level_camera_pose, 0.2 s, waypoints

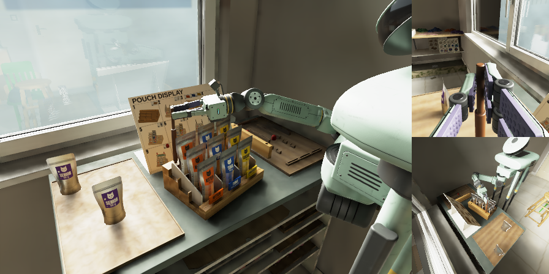R -89 306 719, -96 10 -25, -25 0 97, 9. Base. Camera 585, 0 48 88, 100 0 0
R478577430404510475475500597009 B500500500

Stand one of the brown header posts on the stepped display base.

R478578430404510475475500597000
